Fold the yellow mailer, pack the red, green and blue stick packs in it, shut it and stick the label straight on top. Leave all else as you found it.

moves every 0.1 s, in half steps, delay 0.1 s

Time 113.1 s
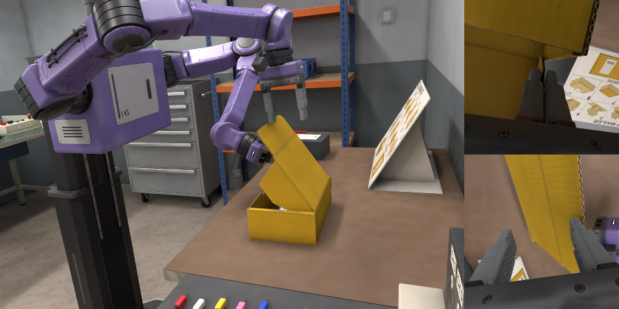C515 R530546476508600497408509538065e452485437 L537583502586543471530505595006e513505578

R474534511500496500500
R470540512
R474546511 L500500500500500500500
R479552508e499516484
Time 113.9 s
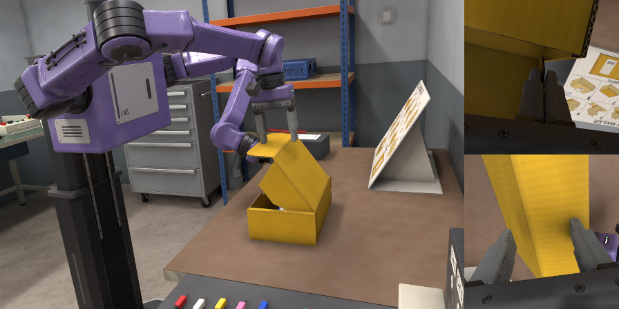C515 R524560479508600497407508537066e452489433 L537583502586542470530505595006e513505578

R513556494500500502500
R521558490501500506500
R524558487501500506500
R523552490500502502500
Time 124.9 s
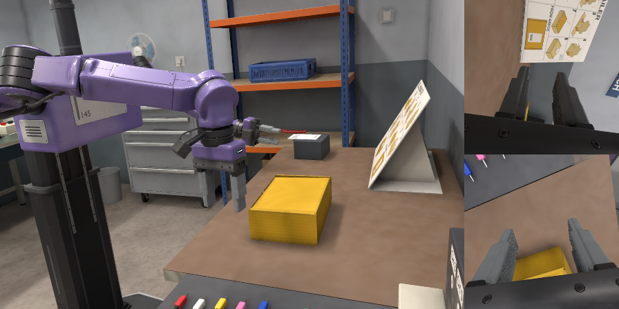C515 R489575427500600500417500555062e407503428 L533579580587517454515401492030e428539657

hold
hold
hold
hold
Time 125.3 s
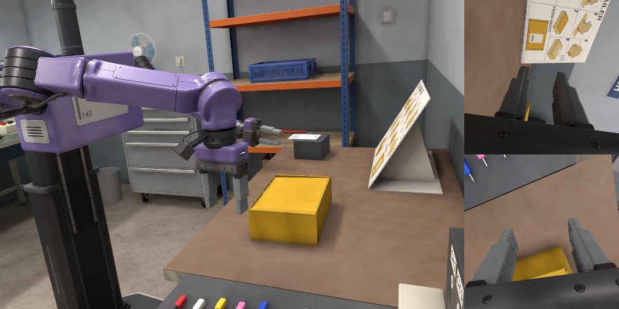C515 R490575427500600500417500555062e408503428 L534580580587517454515401492030e428539657

hold
R502502500
hold
hold
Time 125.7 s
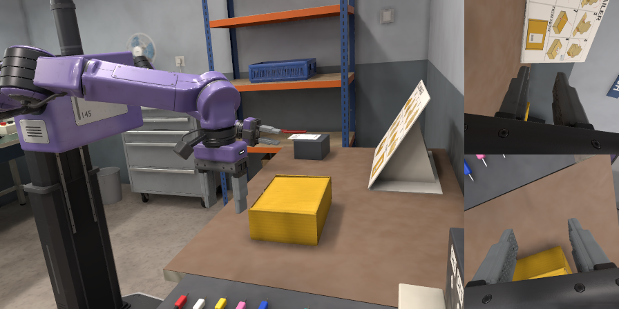C515 R490575427500600500417500555062e408503428 L534580580587517454515402492030e428539657

L498478502e507476507
L500456498e516454511
L500438478e533434514
L497438450e560430505
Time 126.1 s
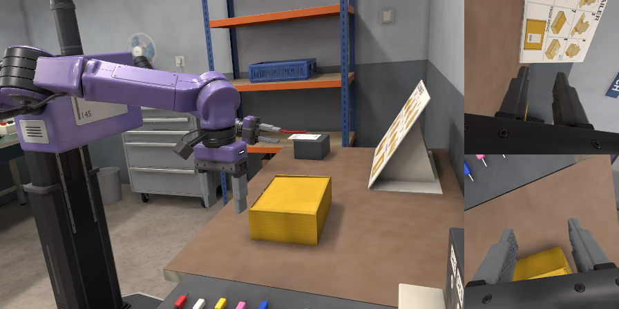C515 R490575427500600500417500555062e408503428 L534576580587517454515402492030e430533659

L494464412e601436488
L493496383
L492522367
L494530365
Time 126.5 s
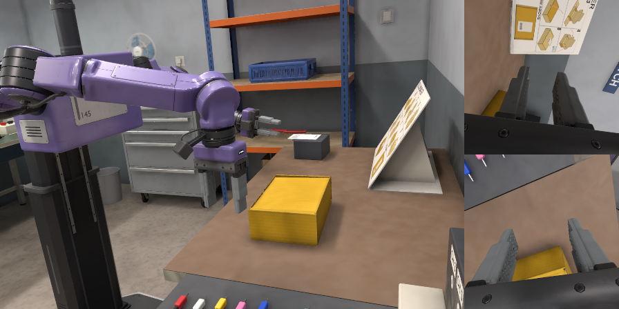C515 R490575427500600500417500555062e408503428 L533571566587517454515401493030e451522654

L492532365
L492530363
L489530362
L489532360
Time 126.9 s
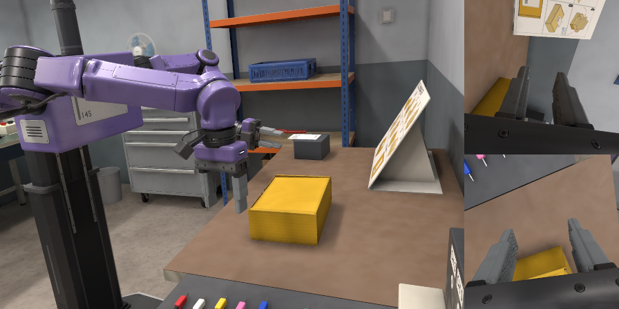C515 R490575427500600500417500555062e408503428 L532576543587517454515401492030e480511628

L489534360
L489534374e551498334
L496530446e526480388
L505524530e506468464
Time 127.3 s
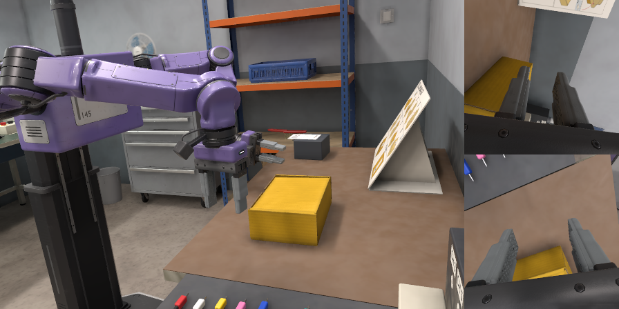C515 R490575427500600500417500555062e408503428 L531582521587517454515401492030e490510601

L515516603e487472551
L516508635e475478596
L518508643e464490614
L517506641e453492620
